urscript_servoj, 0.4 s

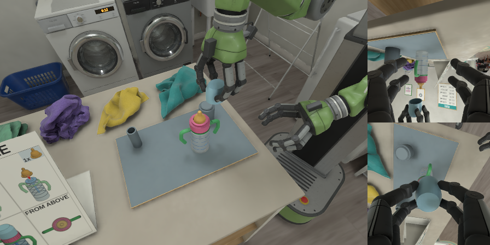R joints 4 -16 86 50 119 149 28, 514 -232 238, 12 -1 -99, 6 100 0, 30, tips 19 -23 145, 18 23 145, -18 23 145, -18 -24 145. L joints -45 -18 -2 116 158 41 92, 418 -101 96, 69 -53 -48, 61 79 0, 76, tips 19 46 147, 18 -46 147, -18 -46 147, -18 46 147. Torso joints 785. Base. Camera 802 7 563, -38 -51 -77, -75 66 -7
servoj([0.0769, -0.2852, 1.5009, 0.8811, 2.0722, 2.6034, 0.4865]) # right
rq_move(194) # right
set_thumb([0.019, -0.023, 0.145]) # right
set_index([0.018, 0.023, 0.145]) # right
set_middle([-0.018, 0.023, 0.145]) # right
set_ring([-0.018, -0.024, 0.145]) # right
servoj([-0.7869, -0.3117, -0.0392, 2.0285, 2.7587, 0.7242, 1.6052]) # left
rq_move(102) # left
set_thumb([0.019, 0.046, 0.147]) # left
set_index([0.018, -0.046, 0.147]) # left
set_middle([-0.018, -0.046, 0.147]) # left
set_ring([-0.018, 0.046, 0.147]) # left
set_torso([0.785])
set_base([0.000, 0.000, 0.0000])

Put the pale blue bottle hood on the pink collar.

servoj([0.0943, -0.0746, 1.3019, 0.8280, 2.1352, 2.5147, 0.5840]) # right
rq_move(223) # right
set_thumb([0.019, -0.001, 0.136]) # right
set_index([0.018, -0.008, 0.131]) # right
set_middle([-0.018, -0.009, 0.131]) # right
set_ring([-0.018, 0.008, 0.131]) # right
servoj([-0.7897, -0.3155, -0.0386, 2.0325, 2.7550, 0.7241, 1.6085]) # left
rq_move(101) # left
